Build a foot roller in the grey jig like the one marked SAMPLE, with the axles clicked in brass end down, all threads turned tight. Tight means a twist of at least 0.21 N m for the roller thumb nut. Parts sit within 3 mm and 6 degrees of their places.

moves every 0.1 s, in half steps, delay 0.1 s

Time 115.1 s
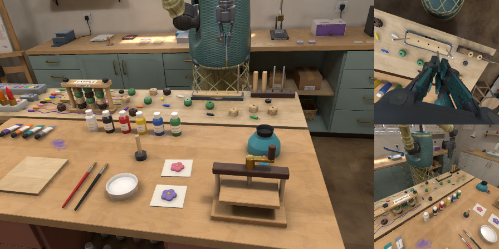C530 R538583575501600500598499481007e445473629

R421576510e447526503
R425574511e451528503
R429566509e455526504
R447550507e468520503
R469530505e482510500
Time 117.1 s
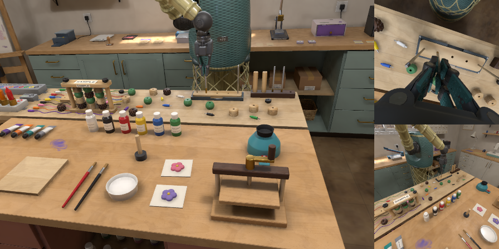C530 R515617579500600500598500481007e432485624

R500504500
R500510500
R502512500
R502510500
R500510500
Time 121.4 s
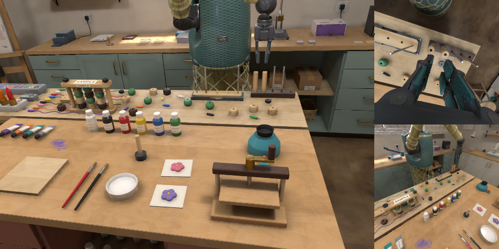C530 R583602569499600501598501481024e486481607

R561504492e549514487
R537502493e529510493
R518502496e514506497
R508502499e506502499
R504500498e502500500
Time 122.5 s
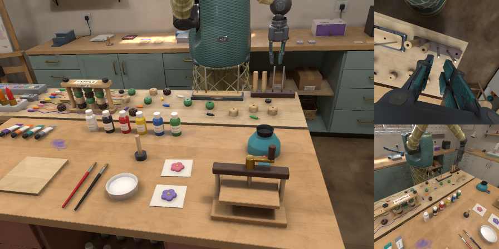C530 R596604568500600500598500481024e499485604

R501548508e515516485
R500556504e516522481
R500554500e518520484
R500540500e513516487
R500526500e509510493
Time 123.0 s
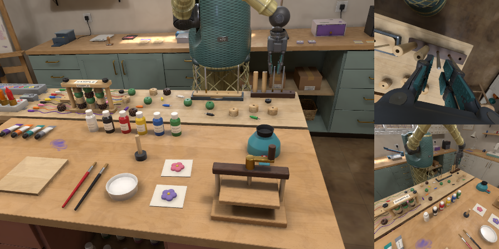C530 R596617569500600500598500481024e503489601

R500512500e504504498
Re502500500
hold
R502498502500500500476
hold
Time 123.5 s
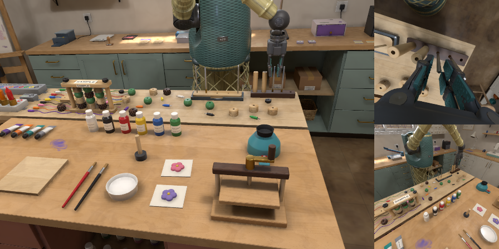C530 R596620569500600500598500481024e505490600

R500500500
hold
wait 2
R500486500
R500468500
R500440500e478478518
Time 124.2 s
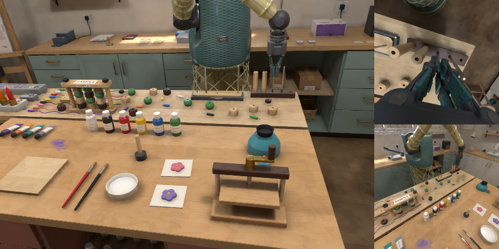C530 R596619569500600500598500481007e504490600

R498416502e468472523
R496402502e463466529
R490396501e461462530
R476400504e451464531
R457408504e440466534
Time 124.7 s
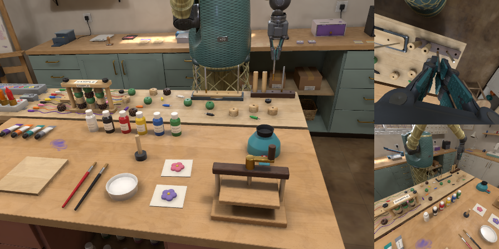C530 R596599569500600500598500481007e496481607

R433428506e424472535
R413446508e412478534
R401460509e406482535
R399468508e404486535
R399472510e406492537
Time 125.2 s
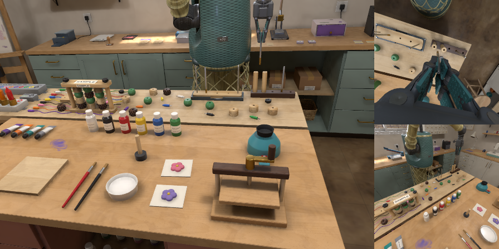C530 R579579571500600500598499481007e475474616

R399480510e408496537
R401498509e413504532
R405522507e421512523
R417552506e439518510
R431574505e454522500
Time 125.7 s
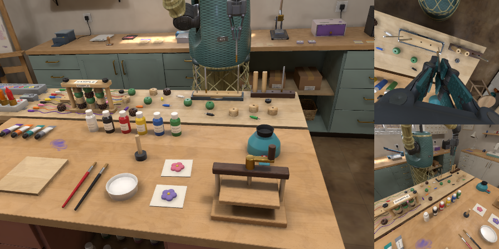C530 R552575573501600500598499481007e450474625

R441586504e465524491
R445586503e471526487
R453578504e477522486
R463564505e481520488
R476542504e489512493
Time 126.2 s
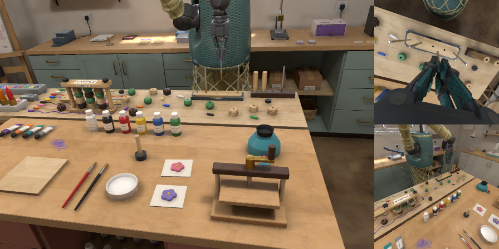C530 R533598574500600500598500481007e440481623

R484526502e492508495
R492512501
R496508502
hold
hold
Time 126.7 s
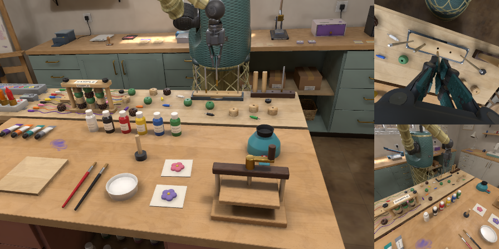C530 R529605575500600500598500481007e438483621

hold
R502514502
R502530504
R501542506e512510481
R503544506e512512479
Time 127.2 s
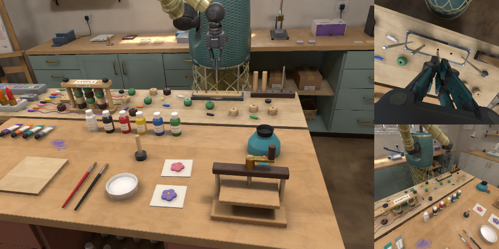C530 R529609576500600500598500481007e439483620

R501538506e512510481
R502526502e509508487
R502512500
R500504500
hold
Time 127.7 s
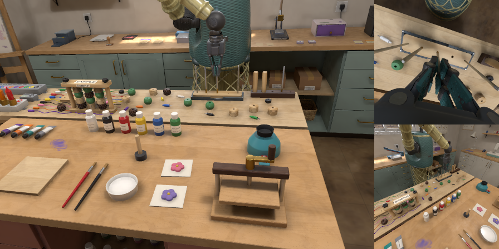C530 R529617576500600500598500481007e442486616

hold
R502504502
R502510500
R502514500
R500516500
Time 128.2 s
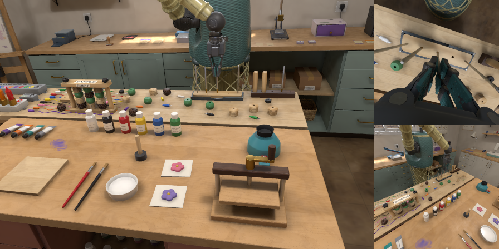C530 R529618577500600500598500481007e443486615

R500522500
R500522500
R500520500
hold
hold
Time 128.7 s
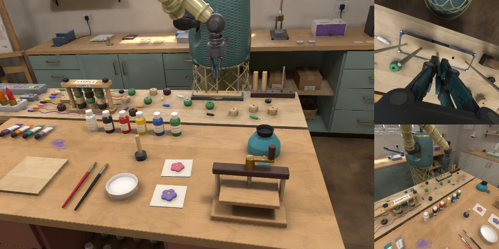C530 R529620577500600501598500481008e443487614

hold
R500500500500500500500
hold
hold
hold
R502498500500500500517
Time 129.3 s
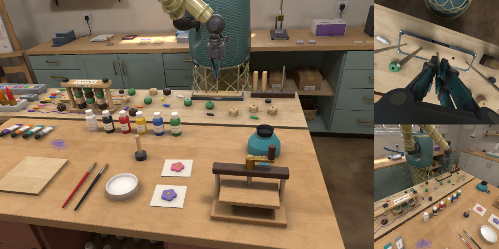C530 R529620577500600501598500481007e444487614

hold
hold
R500500500
hold
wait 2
R500490500
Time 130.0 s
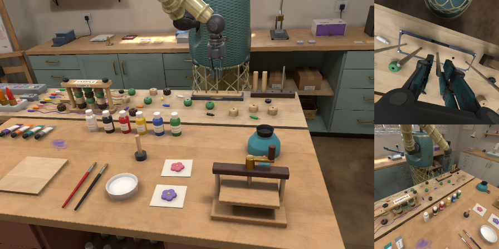C530 R529620576500600501598500481024e444487614

R500474500498500500500
R502444500e483482529
R508420501e478478536
R528422497e502478524
R555442493e532482503
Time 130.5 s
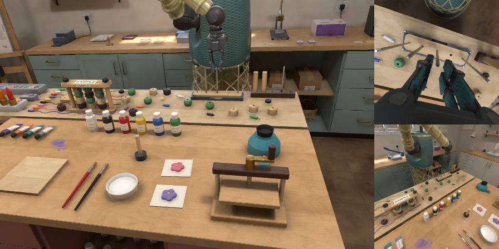C530 R530609576500600499598499481024e441483620

R584468488e566488478
R604490486e588494462
R610500484e597500455
R608502484e596504459
R608504484e594508463
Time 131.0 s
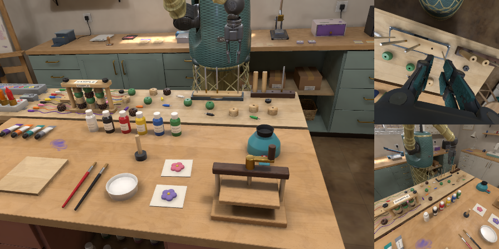C530 R552601573500600500598500481024e458480614

R610504484e594512465
R610504484e593514469
R608504484e593516473
R608506484e591520475
R606506486e589522476
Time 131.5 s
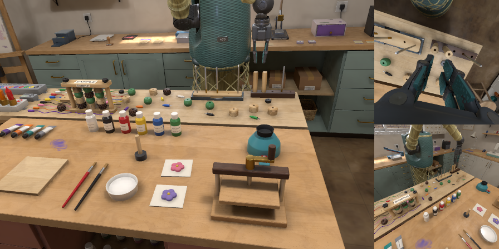C530 R581602569500600500598500481024e484483606

R594506487e580522482
R578504487e566520486
R555502491e545516492
R533502495e529510495
R516500498e514504497
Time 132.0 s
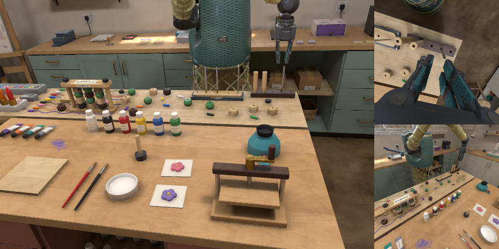C530 R604603566500600500598500481024e504488601

R510500499e506502499
hold
hold
hold
R500506504
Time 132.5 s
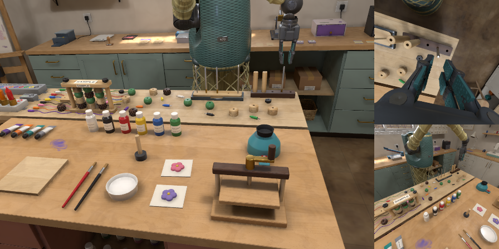C530 R607603566500600500598500481024e506489601

R499518506
R501536506
R501548506e515518487
R500554504e515522485
R500554500e515522485
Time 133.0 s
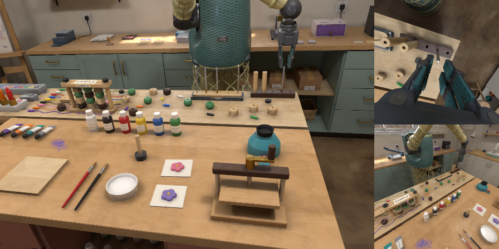C530 R607610567500600500598500481024e508491599

R500542500e513518489
R500526500e509510493
Re504504496
R500502502
hold
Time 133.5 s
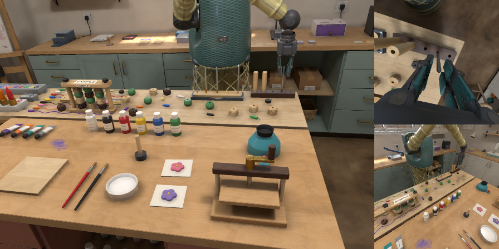C530 R607619567500600500598500481024e511495597

R500500500500500500476
R500500500
hold
hold
hold
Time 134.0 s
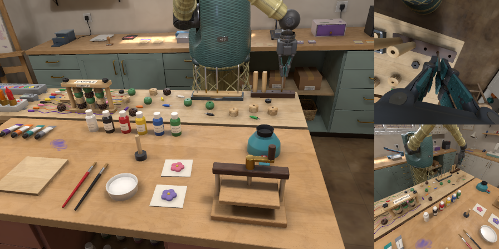C530 R607620567500600500598500481007e511495597

hold
R500484500
R498464502
R490434501e472474517
R480410502e456464524
R466400503e443458529
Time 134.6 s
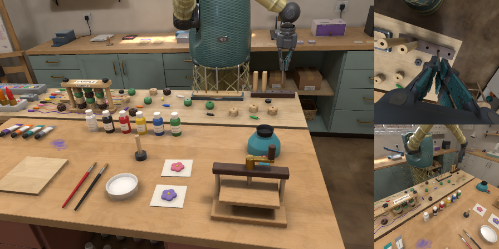C530 R605609567500600500598500481007e508491599

R451400505e435456532
R439408506e425460533
R425416507e418464534
R413432508e410468536
R403444509e404474535
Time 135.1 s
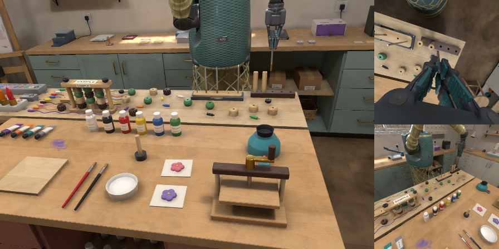C530 R589585569501600499598499481007e489480608

R397454508e402482537
R393462510e400488539
R391472510502500502500e400494539
R393482510e404498539
R403506509e417506528
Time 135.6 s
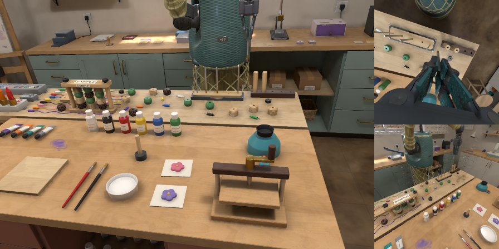C530 R561574571501600500598499481007e462475619

R419534506e436514516
R445570503e464520495
R468598501e490526475
R482606500e503526466
R486600503e507526467
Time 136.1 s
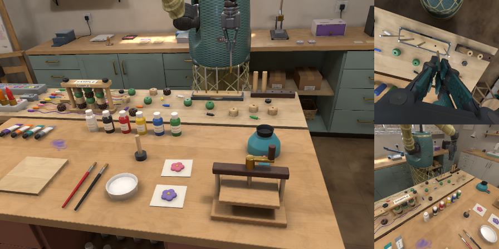C530 R545591572500600500598500481007e447479620

R488572503e506518474
R492544501e504512484
R496520500
hold
hold
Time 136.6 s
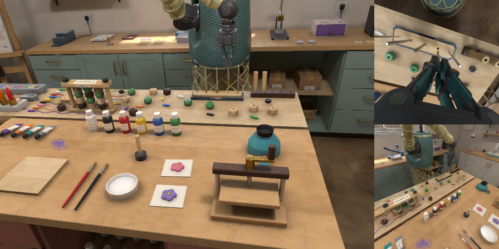C530 R542605572500600500598500481007e449484614

hold
R502512502
R502530504
R501542506
R502544504e512514479
R502536504e510514481
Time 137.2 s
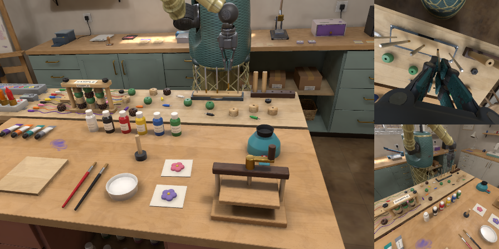C530 R543609573500600500598500481007e451485612

R502528502e507510487
hold
R500502500
hold
R500500500
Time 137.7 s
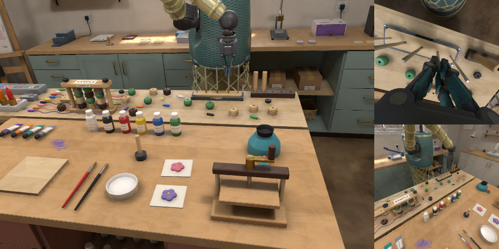C530 R543617574500600500598500481007e453487609

hold
R500504500
R500510500
R500514500
R500516500
R500520500
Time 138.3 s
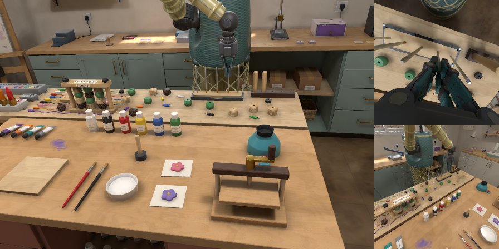C530 R543618573500600500598500481007e453488608

R500522500
R500520500
hold
hold
hold
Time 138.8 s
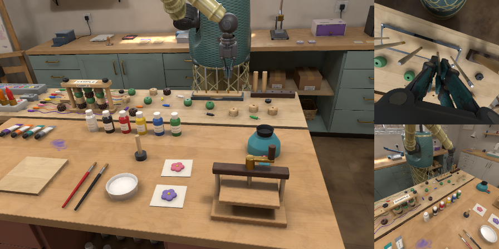C530 R543620573500600500598500481008e454488607

R500500500500500500500
hold
hold
hold
R502500500500500500517
